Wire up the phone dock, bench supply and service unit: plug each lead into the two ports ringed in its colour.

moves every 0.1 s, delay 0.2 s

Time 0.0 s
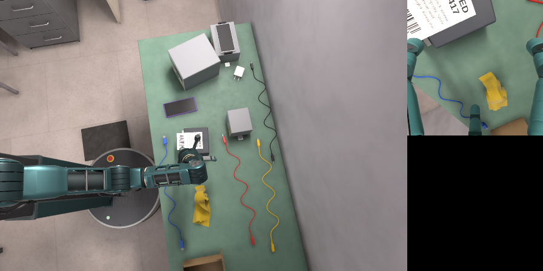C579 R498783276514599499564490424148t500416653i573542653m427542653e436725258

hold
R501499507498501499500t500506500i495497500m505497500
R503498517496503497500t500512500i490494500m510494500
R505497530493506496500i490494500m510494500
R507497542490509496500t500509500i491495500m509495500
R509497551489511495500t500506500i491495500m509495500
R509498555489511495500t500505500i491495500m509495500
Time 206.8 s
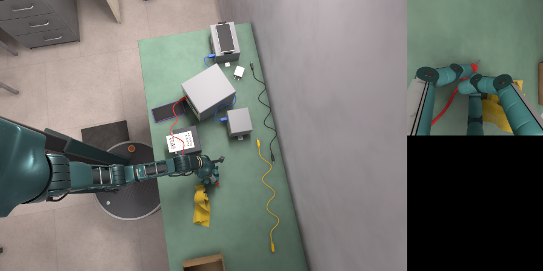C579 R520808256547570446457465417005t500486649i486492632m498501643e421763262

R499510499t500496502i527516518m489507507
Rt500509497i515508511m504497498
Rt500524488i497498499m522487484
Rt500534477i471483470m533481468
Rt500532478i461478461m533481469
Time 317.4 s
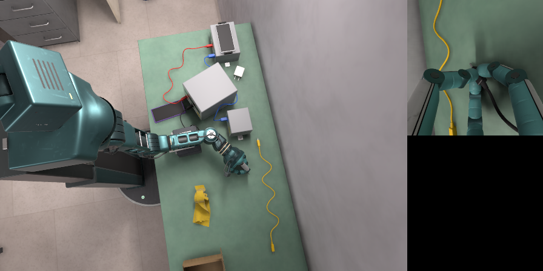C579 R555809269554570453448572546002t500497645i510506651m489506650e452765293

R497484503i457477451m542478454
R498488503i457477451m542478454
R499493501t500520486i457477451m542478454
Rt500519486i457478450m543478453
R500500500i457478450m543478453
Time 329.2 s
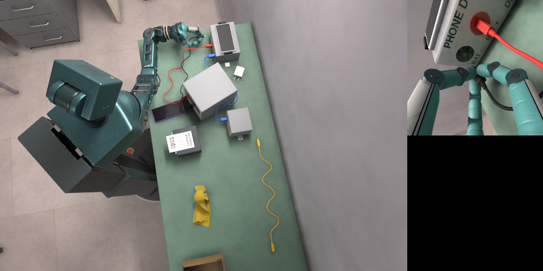C579 R506803437587547513453588497004t500493649i510506651m489507650e446781363

R506499499i462488467m537490470
Ri462488468m537490471
R500500500i463488468m537490471
Ri463488468m537490471
Ri463488468m536490471
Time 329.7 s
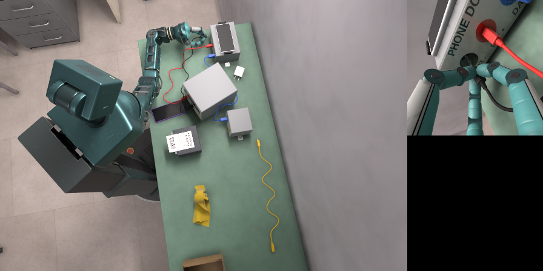C579 R509802436587547514454588495004t500493649i510506651m489507650e447782362

R501500500i463488468m536490471
R502500500i463488469m536491472
R503499500i463488468m537490471
R503499501i463488468m537490471
R503500501i463488468m537490471
R503500500i463488468m537490471
R503500500i463488468m536491471
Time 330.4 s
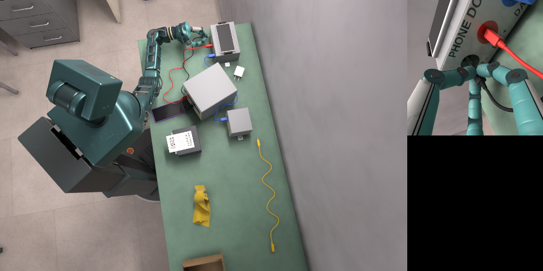C579 R510802436587547514454588495004t500493649i510506651m489507650e448782362

R503500501i463488468m536491471
R503500501t499500500i463488469m536491472
Ri463488468m537490471
Rt499501499i462488466m537490470
Rt499502499i461487465m538489469
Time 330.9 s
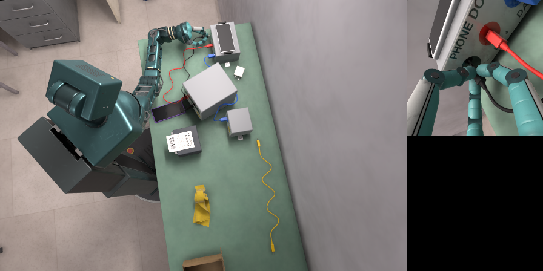C579 R511802436587547514454588495004t500493649i510506651m489507650e448782362

Rt499505498i460486462m540487465
Rt499506497i459485460m542486461
R502499500i458485459m542486462
R502499501i459485459m541487463
R502501502i459485460m541487464
R503501501t499504498i459485460m540487464
R503501500i459486460m540487464
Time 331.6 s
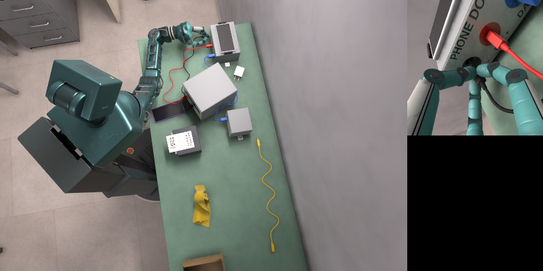C579 R512802436587547514454588495004t500494648i510506650m489507650e449782362

R504501500i459486460m540487464
R504500500i459486460m541487464
Ri459485460m541487464
R504500501i459485459m541487463
Ri459485459m541487463
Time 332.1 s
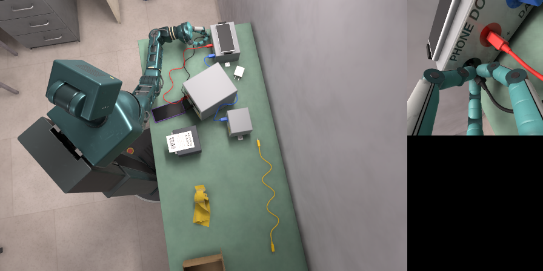C579 R512802436587547514454588495004t500493648i510506650m489507650e449781362

Rt499505498i459485460m541487464
R503500501t499505498i458485459m541487463
Rt499505498i458485459m541487463
Rt499504498i460484460m540486464
Rt500502499i478491485m521491487
R501500501t500499500i499500500m501500500
Ri501500500m499500500
Rt500498500i501500500m499501500
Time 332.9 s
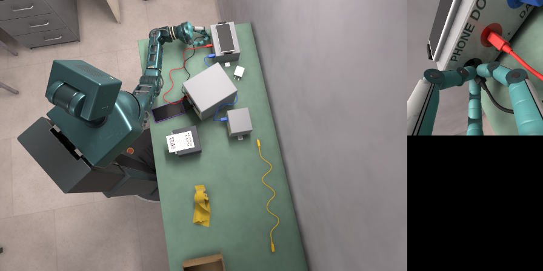C579 R513802437587547514454588495005t500493648i510506651m488507650e449781363

Rt500497500i500500499m499500499
Rt500496500i501501499m498501499
R497501500499500501500t500491502i505503500m495503501
R491501501498499502500t500490503i506504501m493504502
R487501501498499502500t500491503i506503502m495503502
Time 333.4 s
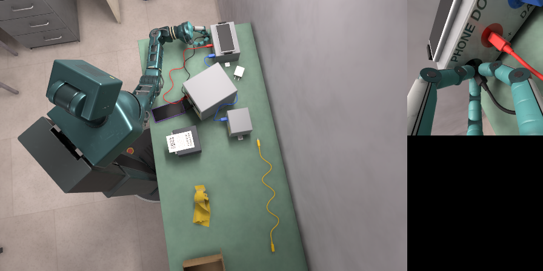C579 R513802437587547514454588495012t500489649i513508651m485508650e449781363

R487501501499500502500i503502501m498501501
R490501500499500502500t500497501m501500501
hold
hold
hold
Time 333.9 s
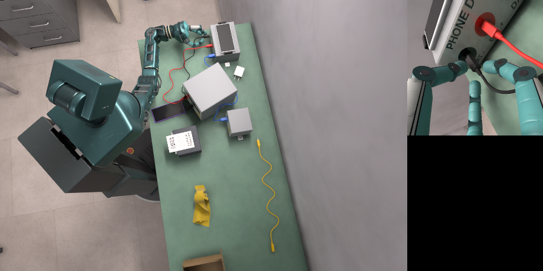C579 R507803437585550513450586492027t500479652i519511652m480511652e447781363

R501500500t500504501i497498501m504497500
R501501501
Rt500505500i496498500m505497500
R501500500t500506500i495497500m505497500
Rt500506500i495497500m505497500
Rt500505500i499500500m505497500
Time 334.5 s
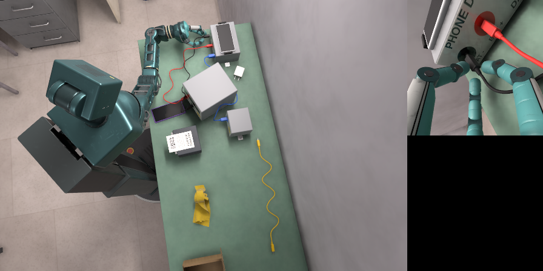C579 R507803437585550513450586492019t500482653i517510653m485509653e447781363

Rt500500499m505497499
Rt500499499m505497500
Rm505497500
hold
Rt500504498i494496497m504498497
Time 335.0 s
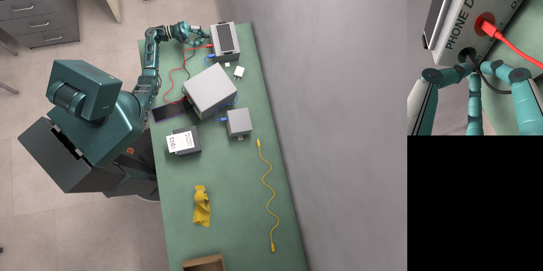C579 R508803437585550513450586492011t500486653i516509653m492505652e447781363

Rt500506498i491495496m506497495
Rt500506498
hold
Rt500505498i492495496m505497497
Ri491495496m506497497
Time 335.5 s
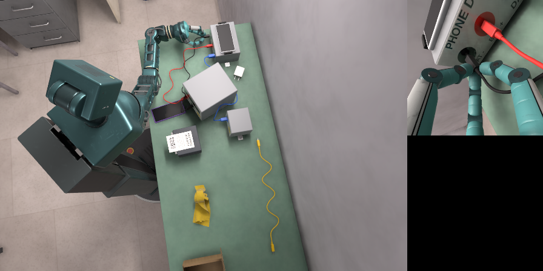C579 R507803437585550513450586492006t500487652i514508652m495503651e447781363

Rt500506497i490494495m507496496
Rt500507496i489494494m508495495
R503500501t500508496i488493494m509495495
R506500501t500509496i487492493m510494494
R508499502t500509495i486492492m511494493
R510499502t500509495i485492492m511494492
R512500502t500510495m512493492
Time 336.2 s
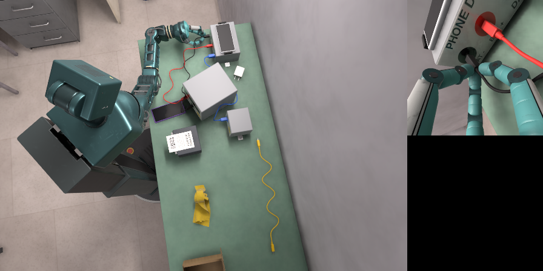C579 R508803437585550513450586492003t500489651i513507652m497502650e447781363

R512500502t500510495i483490491m513493491
R511499502t500511494i482490490m513492490
R511498502t500512494i481489489m514492490
R511499502t500512493i480489488m515491488
R511500503t500513493i479488487m516491488
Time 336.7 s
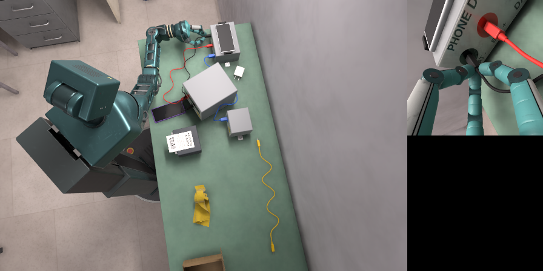C579 R509803438585551513450586492002t500490651i513508652m497502650e448780364

R511501502t500514492i478487486m517490487
R512501501
Rt500515491i476486485m519489485
R512500500t500516491i475486484m520489484
R512500501
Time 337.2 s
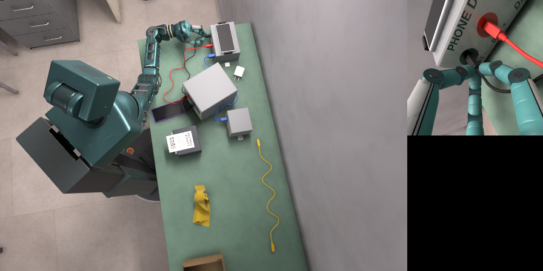C579 R509803438585551513450586492001t500491650i513508651m497501650e448780364

R511500502t500517490i474485483m521488483
hold
hold
R506500501
R502500500
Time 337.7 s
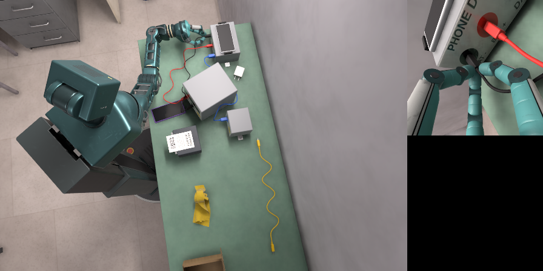C579 R509803438585551513449586492001t500491650i513508651m498501650e448780364

R499500499
R498500499
R498500499
R498500499
hold
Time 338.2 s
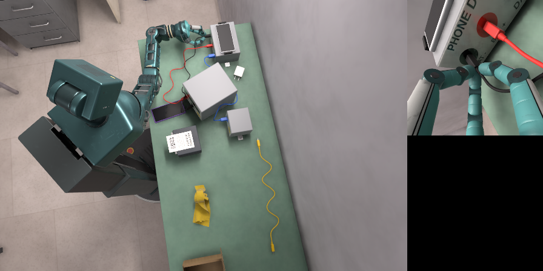C579 R509803438585551513450586492001t500491650i513507652m498501650e447781363

R498500500
hold
R498500499
R499500498
hold
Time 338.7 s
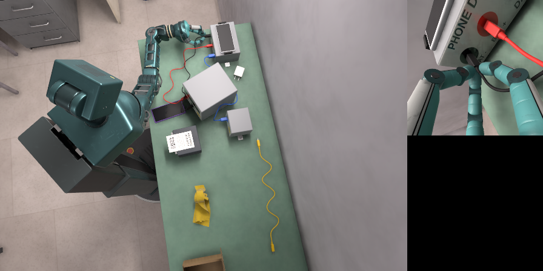C579 R508803438586550513451587492000t500492650i513508653m499501649e447781363

hold
R499500500500500500500i474485481
R500500500t500509494i480489487m512493490
Rt500496500i494497496m496503499
Rt500487503i504502500m484509503
Rt500486503i506503500m482510503
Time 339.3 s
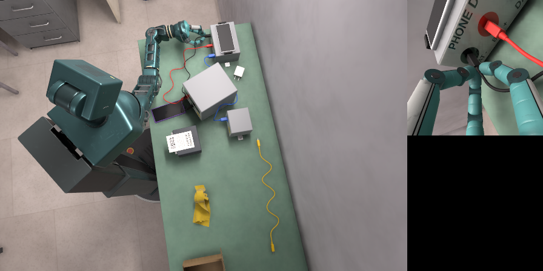C579 R508802438586550514451587492000t500493650i514508653m499501649e447781363

Rt500487503i507504500m483510503
R498498500t500495501i504502500m492504501
R496496500t500499500m498501501
R493493499
R490491498i499500500
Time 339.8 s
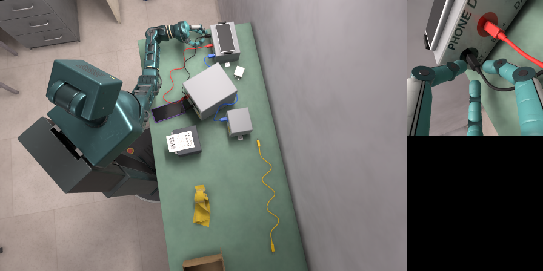C579 R508802438586550514451587492029t500477653i519511652m480512652e447781363

R487489497
R484487497
R485488497
R488490497
R493494498
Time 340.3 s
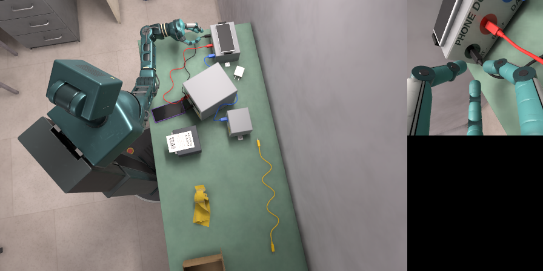C579 R502797437585550514451587492028t500478652i519511652m481511653e444782361

hold
hold
hold
R500498501
R500494500e500494500
R500488500e500487500
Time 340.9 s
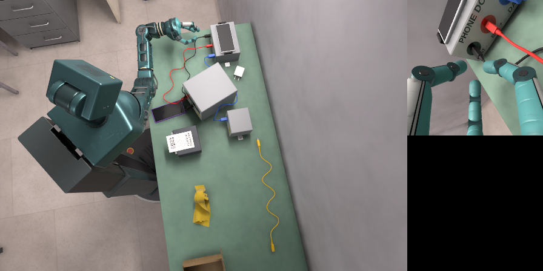C579 R499794436585550514451587492028t500478652i519511652m481511653e443783361

R500482500e500481500
R500477500e500479500
R500474500e500479500
R500476500e500480500
R500479500e500480500
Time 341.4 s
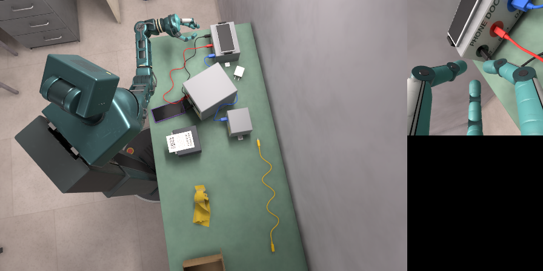C579 R499787436586550514451587492028t500478652i519511652m481511653e443776361

R500480500e500480499
R500481500e500480499
R500480500e500480499
R500479500e500480500
R500481500e500480500
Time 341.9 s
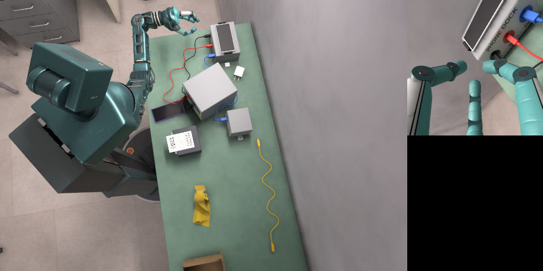C579 R499775436585550514451587492028t500478652i519511652m481511653e443765361

R500482500e500480499
R501480500e500480499
R501479500e500480499
R500480500e500480499
R500480500e500480499
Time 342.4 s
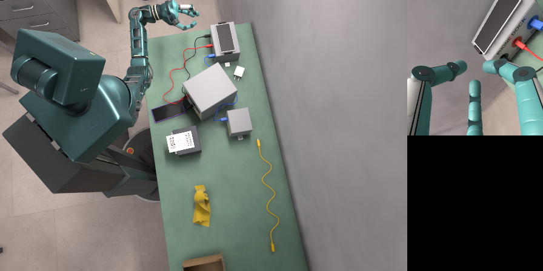C579 R499764436586550514451587492028t500478652i519511652m481511653e443754361

R500483500e500480499
R500488500e500482499
Re500490499
hold
R500500500
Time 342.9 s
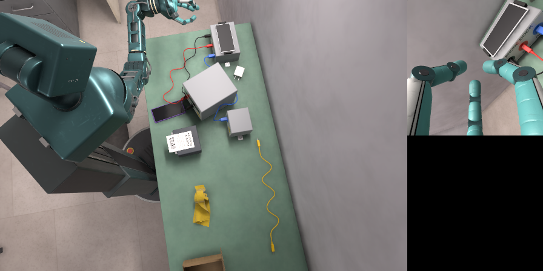C579 R499755436585550514451587492028t500478652i519511652m481511653e443743361

hold
hold
R502500497504500500500t500502500i498499500m503498500
R504502494508501501500t500505500i496498500m505497500
R507504492512502502500
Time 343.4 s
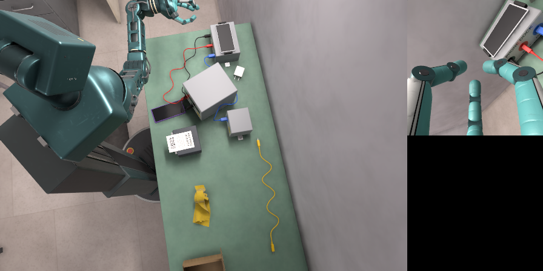C579 R499755436585550514451587493027t500478652i519511652m481511653e443743361

R508504491515503504500t500505500i496498500m505497499
R508504491517503505500t500505500i496498500m505497499
R507504492517504506500t500505500i496498500m505497500
R506504492517504507500t500505500i496498500
R506504492517504507500t500505500i496498500m504498500
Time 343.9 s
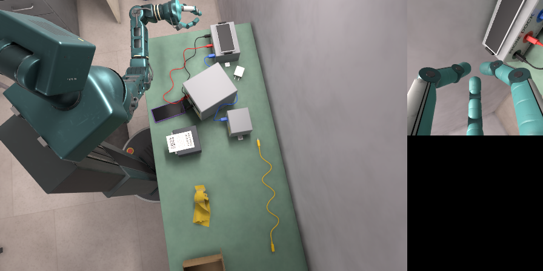C579 R502757432583550524446582517013t500485652i514508652m488507652e444746356

R506503493517505507500t500505500i496497500m505497500
R506503494516505508500t500505500i496497500m505497500
R505503494516505508500t500505500i495497500m505497500
R505503494516506508500i495497500
R506503494516506509500t500503498i496498498m505497497
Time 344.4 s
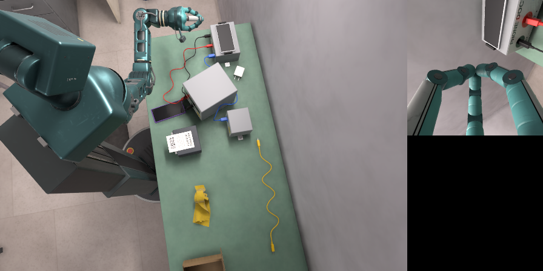C579 R505759429579552533439565545001t500492653i509505653m493504653e446749353

R506503493516505509500t500506497i494496496m508496496
R505503493515506509500
R505503494515506509500
R505503494516506509500m507496496
R505504494515506509500
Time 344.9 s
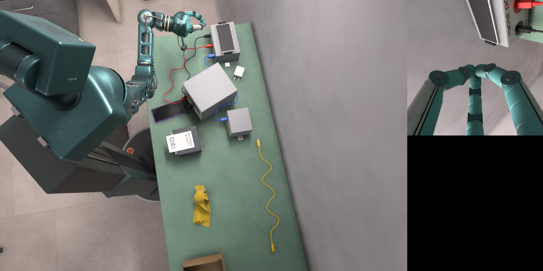C579 R508761425575553541437537568000t500493653i507504653m494504654e448750350

R505503494515507509500
R505503494515507509500
R505503494515507510500
R505503493515507510500
R504504493514507510500t500505497m506496496
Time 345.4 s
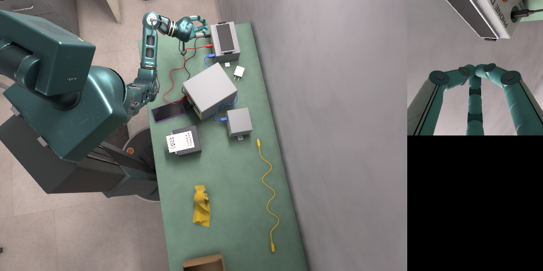C579 R510762422572552547442505582000t500493653i507504653m494504654e450752347

R504504493514507510500
R505503493514507510500
R504503493514507510500
R504503492514507510500
R504503492514507511500t500504498m506497497
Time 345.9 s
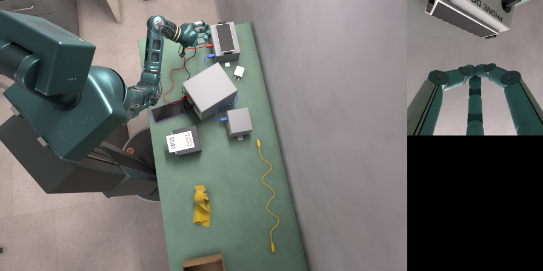C579 R512764419569550552456473585000t500493653i507504653m494504653e452753344

R505503492514508511500
R504503492514508511500
R504503491514508511500
R504503491513507511500
R504503491513507511500
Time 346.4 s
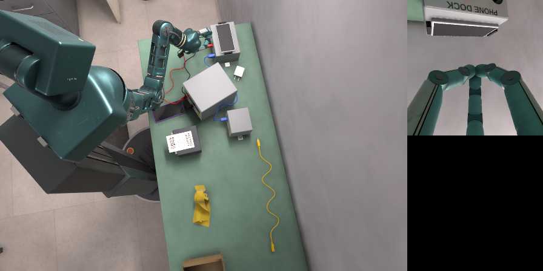C579 R514766415567549556476443579000t500492653i507504653m494504653e454755339

R504502491513508511500m505497497
R503501491513508511500
R503501490513508511500
R503501490513508511500
R503500490513508511500
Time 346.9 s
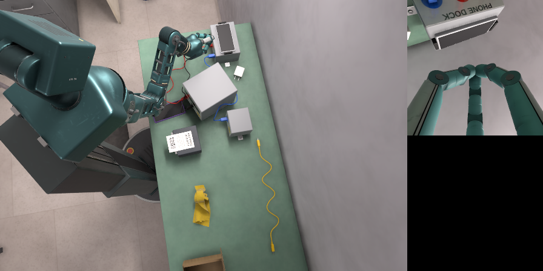C579 R516767410566548558500423564000t500492653i507504653m493504653e456757334

R503500489513509511500
R504500489513509511500t500504498
R504500489512509511500
R503499489512509511500
R502499489512509511500t500503498
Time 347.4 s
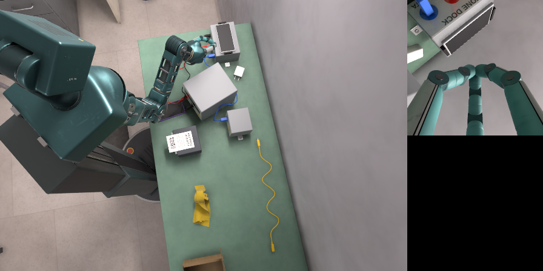C579 R518767404566546559525412541000t500492653i507504653m493504653e456758328

R503499488512509511500
R503498488512509512500
R503498488512509512500
R503498488512509511500
R503497488511510511500
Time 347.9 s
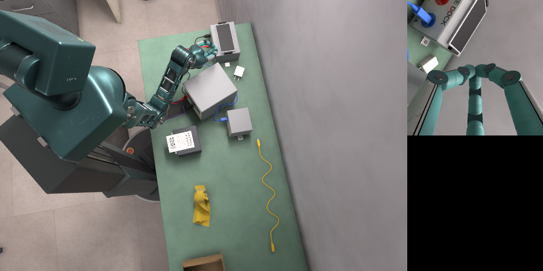C579 R519766398566547559549414514000t500492653i507504653m493504653e456760322

R503497488511510512500
R503497488511510512500
R503497488511510512500
R503498488510510512500
R504498488510510512500
